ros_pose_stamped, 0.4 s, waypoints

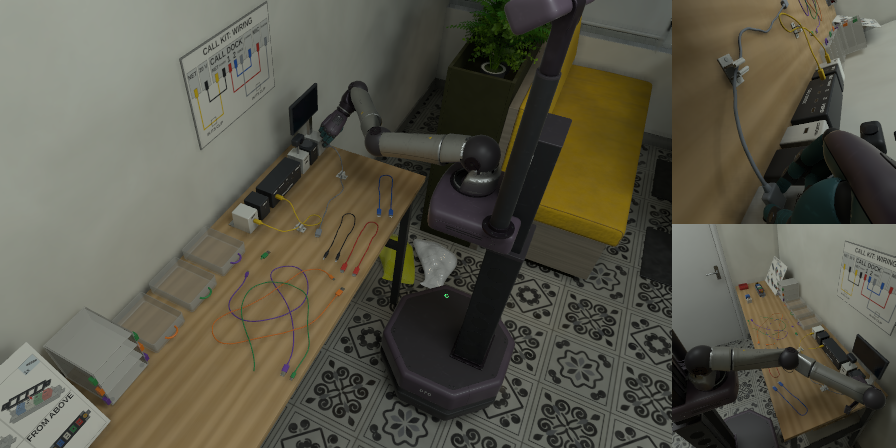R 682 -193 874, 45 6 -89, -8 100 2, 5, tips 18 33 124, 16 61 125, 7 45 63, -11 43 55, -22 42 51. Base. Camera -123 1251 2112, 32 -62 -72, -88 -47 0
pose: {position: {x: 0.6821, y: -0.1929, z: 0.8742}, orientation: {x: -0.035, y: 0.971, z: 0.020, w: 0.234}}
gripper: {position: 0.0052}
thumb: {thumb_x: 0.0177, thumb_y: 0.0327, thumb_z: 0.1240}
index: {index_x: 0.0159, index_y: 0.0609, index_z: 0.1251}
middle: {middle_x: 0.0069, middle_y: 0.0450, middle_z: 0.0629}
ring: {ring_x: -0.0106, ring_y: 0.0434, ring_z: 0.0554}
little: {little_x: -0.0222, little_y: 0.0424, little_z: 0.0508}
base: {forward: 0.0000, left: 0.0000, turn_left: 0.000}

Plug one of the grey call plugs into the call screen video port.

pose: {position: {x: 0.6828, y: -0.1914, z: 0.8732}, orientation: {x: -0.036, y: 0.971, z: 0.021, w: 0.234}}
gripper: {position: 0.0129}
thumb: {thumb_x: 0.0172, thumb_y: 0.0264, thumb_z: 0.1244}
index: {index_x: 0.0154, index_y: 0.0669, index_z: 0.1255}
middle: {middle_x: 0.0069, middle_y: 0.0450, middle_z: 0.0639}
ring: {ring_x: -0.0107, ring_y: 0.0430, ring_z: 0.0562}
little: {little_x: -0.0217, little_y: 0.0424, little_z: 0.0509}
